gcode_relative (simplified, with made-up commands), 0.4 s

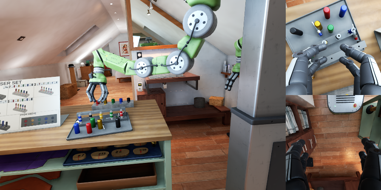R 356 -155 128, 0 0 -100, 0 100 0, 126, tips 18 -74 147, 18 74 147, -18 74 147, -18 -74 147. L 287 700 131, -32 12 -94, 27 96 3, 29, tips 18 23 146, 18 -23 146, -18 -23 147, -18 23 147. Base. Camera -585 448 369, 97 -1 -25, -3 -100 -7

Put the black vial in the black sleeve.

T2 G91 G1 X-49.8 Y34.3 Z-16.8 A-0.8 B3.0 C-6.1 S28.9
